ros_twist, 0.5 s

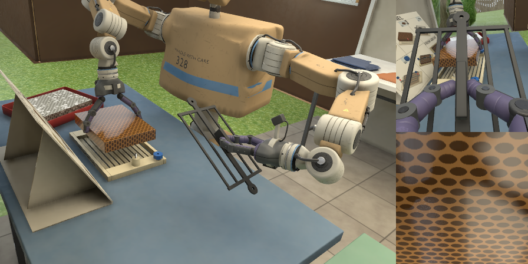R 430 -26 89, 4 23 -97, -99 17 0, 126, tips 0 -90 135, 0 88 136. L 389 367 192, 7 -99 -14, -99 -5 -11, 5, tips 0 11 145, 0 -11 146. Base. Camera 998 760 570, -70 -56 -45, -66 75 9

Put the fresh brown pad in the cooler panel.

right_twist: {linear: {x: -0.001, y: -0.001, z: -0.005}, angular: {x: 0.02, y: 0.00, z: 0.00}}
right_gripper: {position: 0.126}
right_thumb: {thumb_x: 0.000, thumb_y: 0.000, thumb_z: 0.000}
right_index: {index_x: 0.000, index_y: 0.000, index_z: 0.000}
left_twist: {linear: {x: 0.000, y: -0.003, z: 0.001}, angular: {x: 0.00, y: 0.00, z: 0.00}}
left_gripper: {position: 0.000}
left_thumb: {thumb_x: 0.000, thumb_y: 0.000, thumb_z: 0.000}
left_index: {index_x: 0.000, index_y: 0.000, index_z: 0.000}
cmd_vel: {linear: {x: 0.000, y: 0.001}, angular: {z: 0.000}}
